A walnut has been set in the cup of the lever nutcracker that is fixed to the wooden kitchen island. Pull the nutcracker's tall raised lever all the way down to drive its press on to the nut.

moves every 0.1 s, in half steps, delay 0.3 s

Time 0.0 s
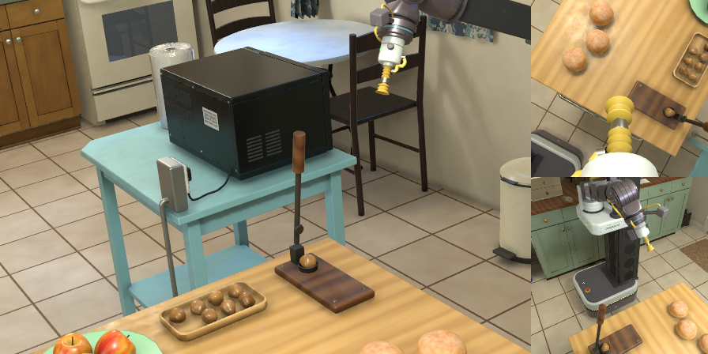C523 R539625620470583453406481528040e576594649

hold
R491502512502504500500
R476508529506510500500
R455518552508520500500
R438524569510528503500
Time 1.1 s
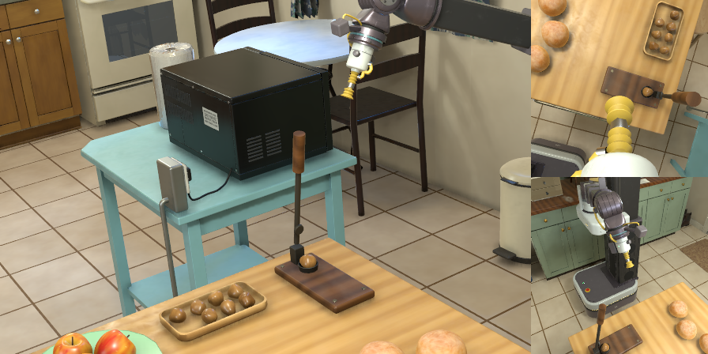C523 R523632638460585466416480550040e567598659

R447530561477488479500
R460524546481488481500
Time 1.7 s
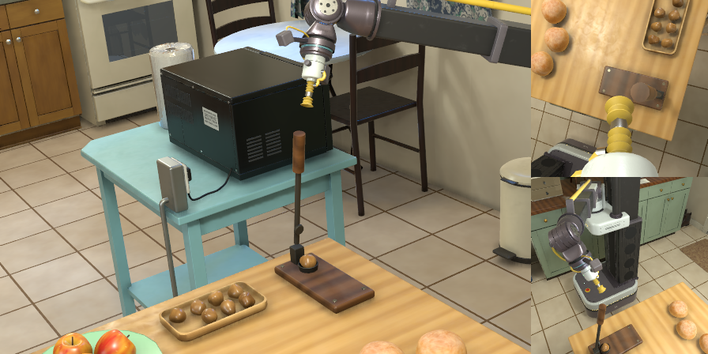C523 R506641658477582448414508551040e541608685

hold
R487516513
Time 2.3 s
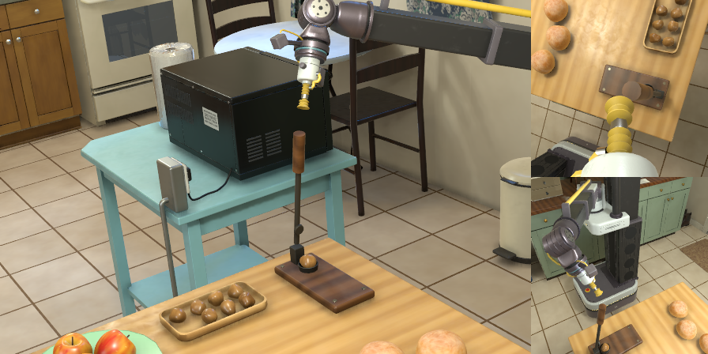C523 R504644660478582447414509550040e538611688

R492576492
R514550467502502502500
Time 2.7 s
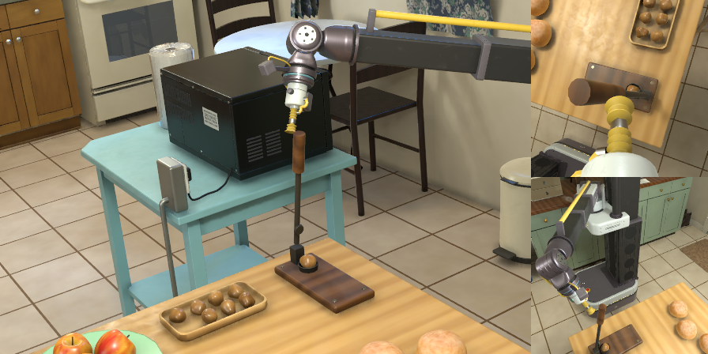C523 R498659664478582447414509550040e534624691

R552524421510508507500
R557534413512508509500
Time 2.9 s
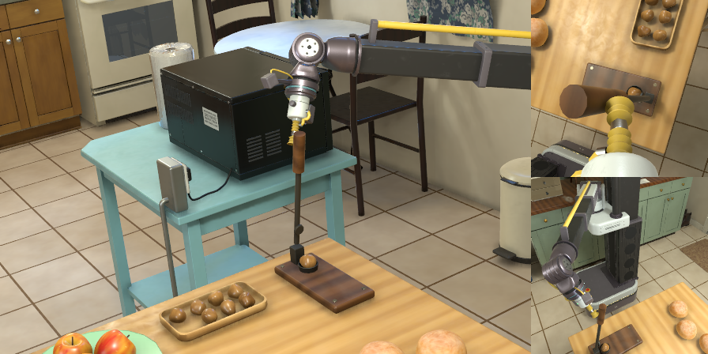C523 R499662661477582448414508551040e534626689

R557544413512508509500
R553556415512508509500
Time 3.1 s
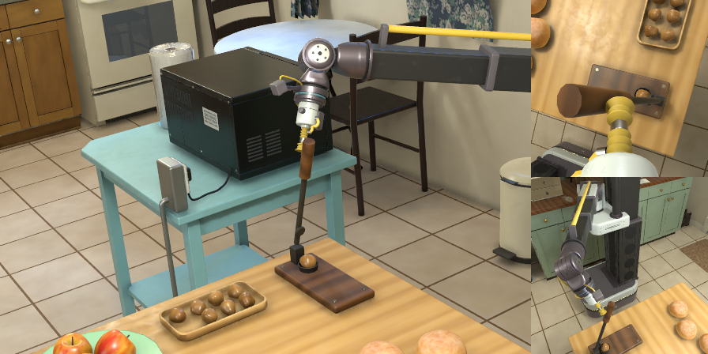C523 R504664654475583450415506553040e539628683

R550566418511510511500
R548576424511510511500
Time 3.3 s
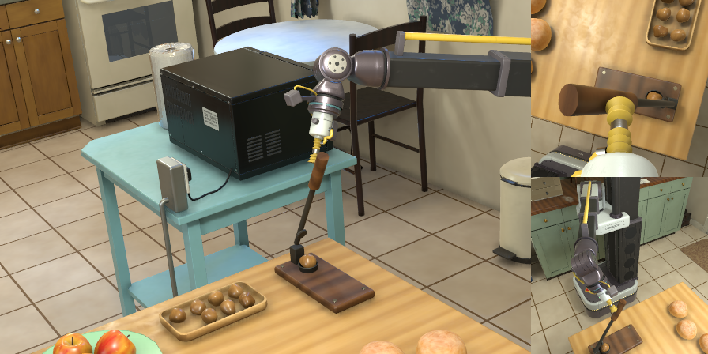C523 R510669644470584455417500555040e549632670

R544582432512508509500
R539592440512508509500
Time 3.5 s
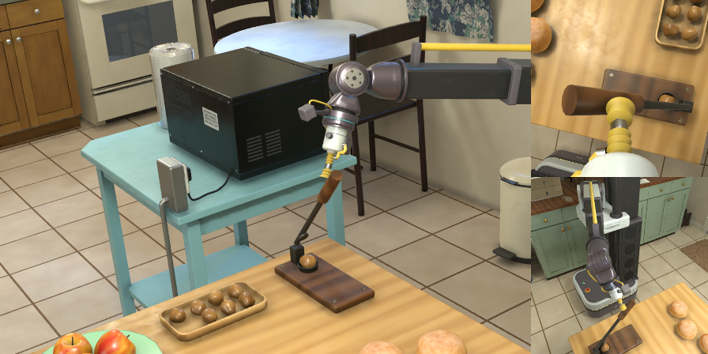C523 R514673638468585458418497557040e552634665

R533598448512508509500
R528604455512510509500
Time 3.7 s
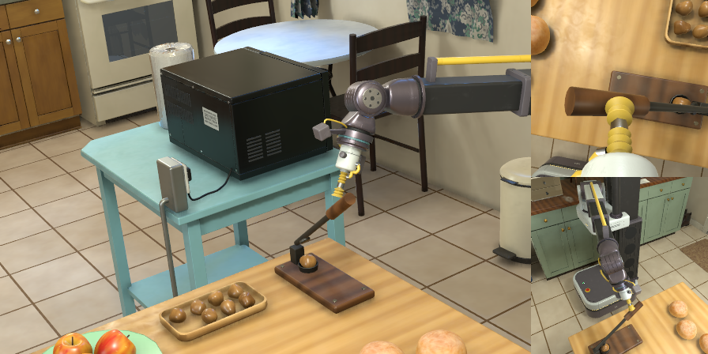C523 R519680631463585463420492560040e559641657

R524606463512510509500
R517604475510508509500
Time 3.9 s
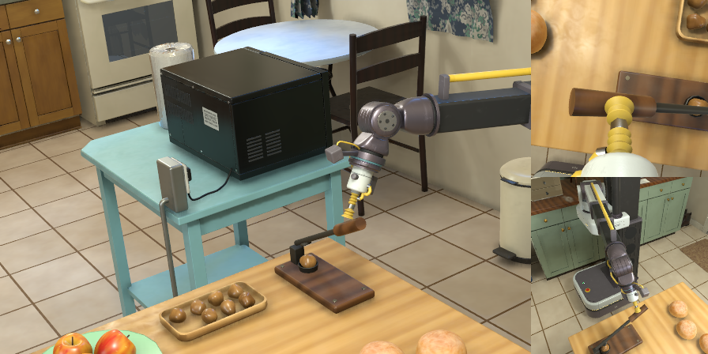C523 R522689625460585467422487561040e564648650

R513598485510506509500
R506584492508506506500
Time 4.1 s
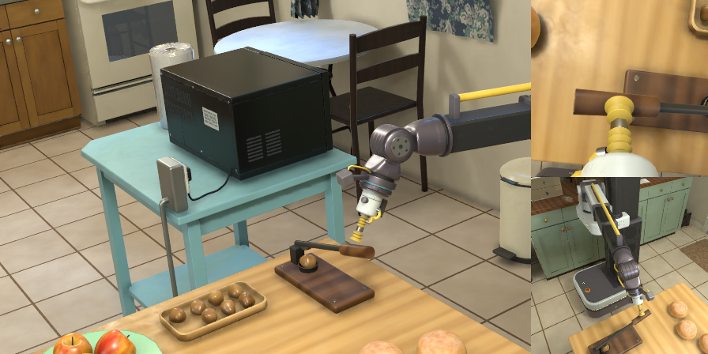C523 R525702620456585473425481564040e570661642

R502570496508506504500
R500556500
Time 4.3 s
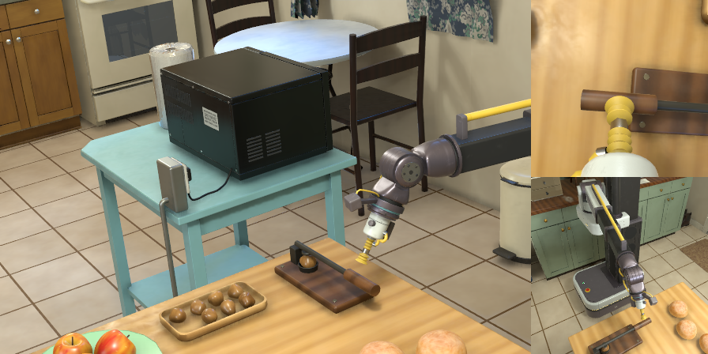C523 R526709619453585475426478564040e572666640

R500546502
R500534504
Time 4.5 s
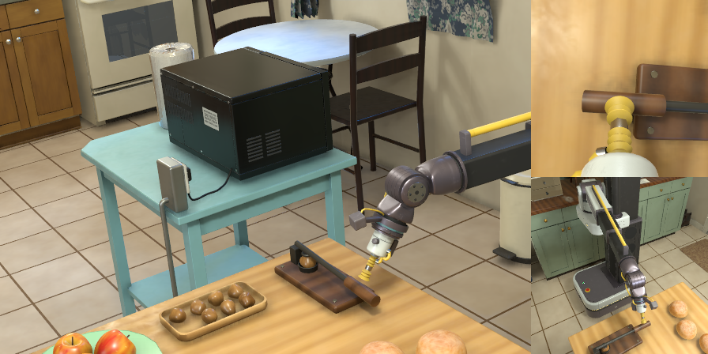C523 R527717618451585479428475565040e573673638

R498528502
R496522502
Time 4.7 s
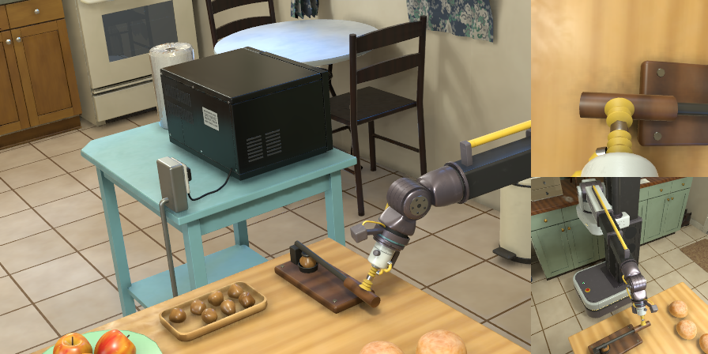C523 R527723618450585480429474566040e574680637

hold
hold
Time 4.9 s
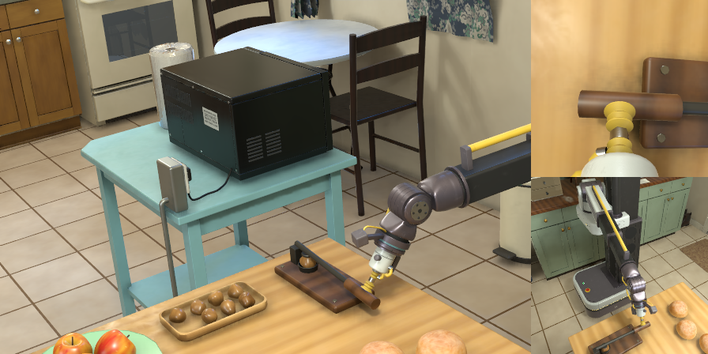C523 R527724618450584480429474566040e574681637

hold
R496492498
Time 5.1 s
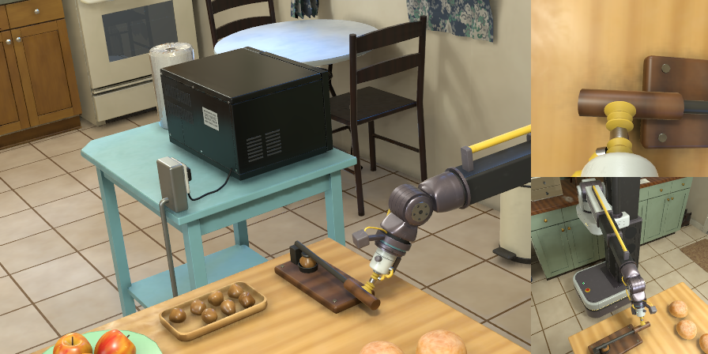C523 R527725619450584480429473566040e574682637

R500462498
R512424501
R526394505
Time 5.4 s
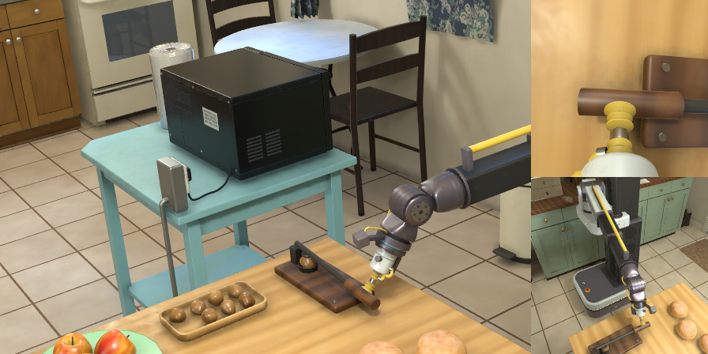C523 R527725619450584480429473566040e574681637

R539380512
R543384516
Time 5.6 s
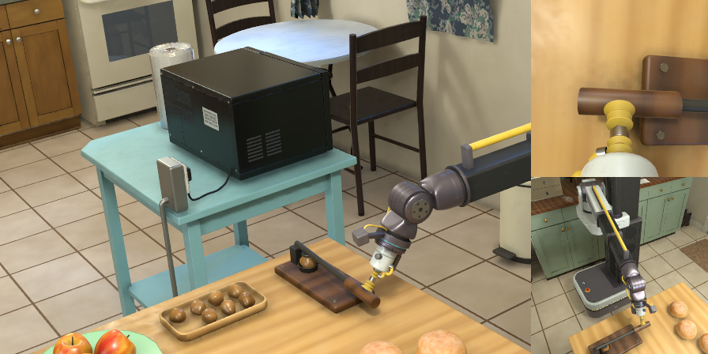C523 R528721619450585480429474566040e575676637

R539402516
R533426514
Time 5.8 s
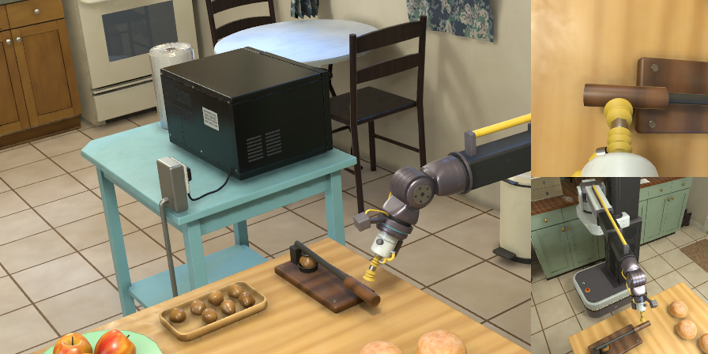C523 R529713619450585480429474566040e577671638

R520460507
R508482502
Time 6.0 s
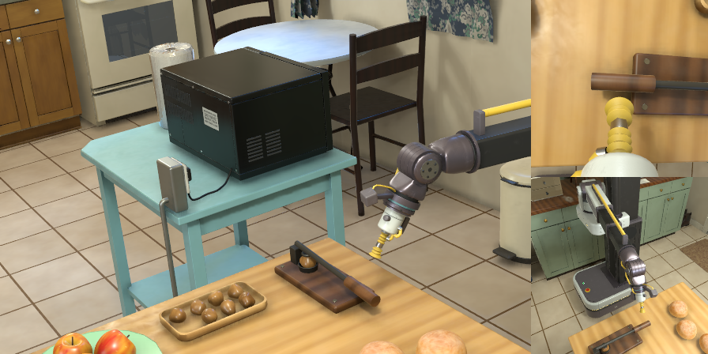C523 R533702620450585480429474566040e581661639

hold
hold
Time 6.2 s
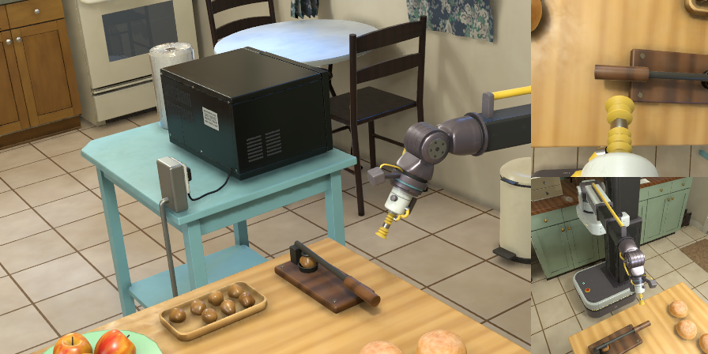C523 R537694622450585480429474566040e584655641

hold
hold
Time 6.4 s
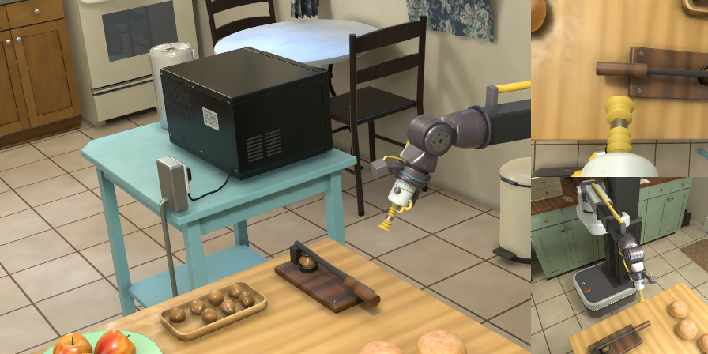C523 R538692622451585480429474566040e585653641

hold
hold
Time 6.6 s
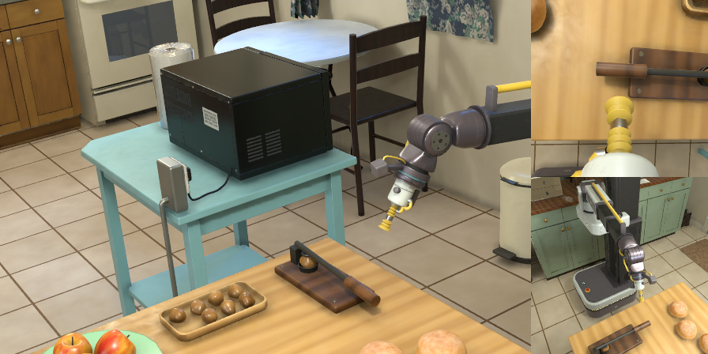C523 R538692622451585480429474566040e585653641

hold
hold
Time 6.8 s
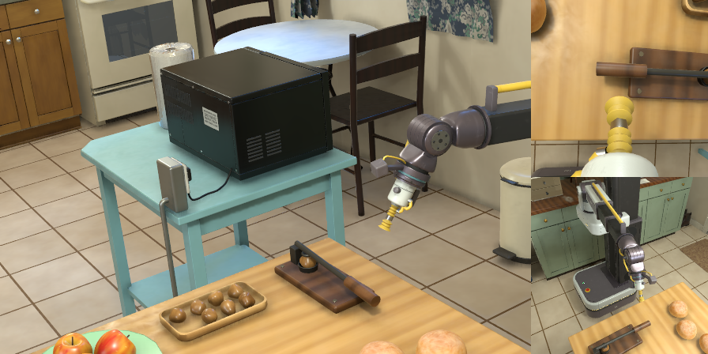C523 R538692622451585480429474566040e585653641

hold
hold
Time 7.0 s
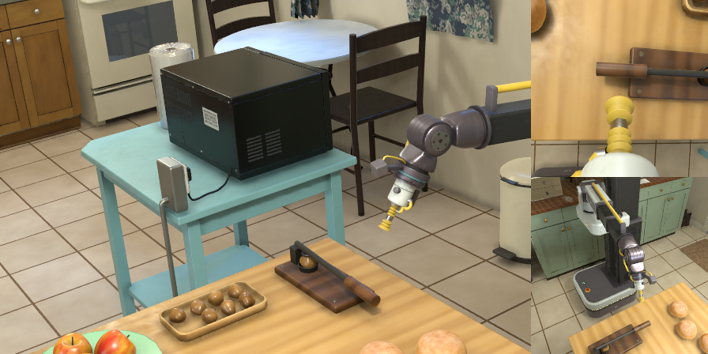C523 R538692622451585480429474566040e585653641

hold
hold
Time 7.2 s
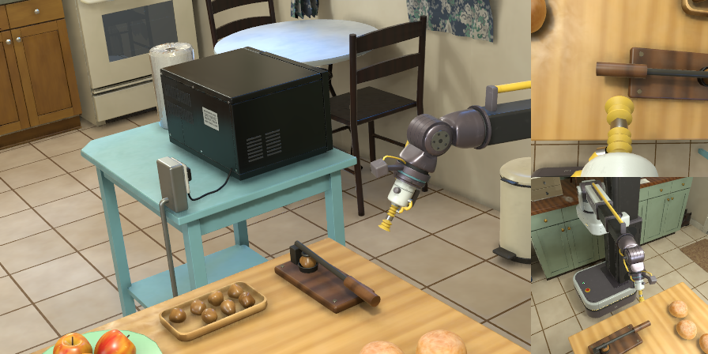C523 R538692622451585480429474566040e585653641

done
